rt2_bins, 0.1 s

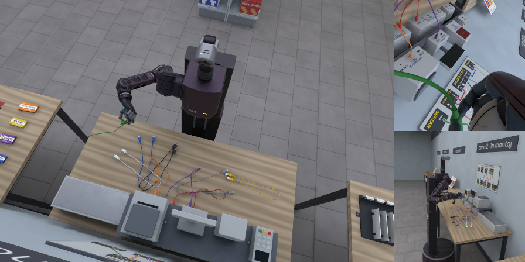R 233 -348 1171, 97 -18 -14, 19 98 0, 2, tips 15 28 91, 16 47 92, 6 38 53, -8 36 47, -18 35 42. Base. Camera 682 57 2210, -43 -4 -90, -22 97 6

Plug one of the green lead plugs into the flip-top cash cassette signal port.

0 128 128 128 128 128 128 255 128 128 128 128 128 128 128 128 128 128 128 128 128 128 128 128 128 128
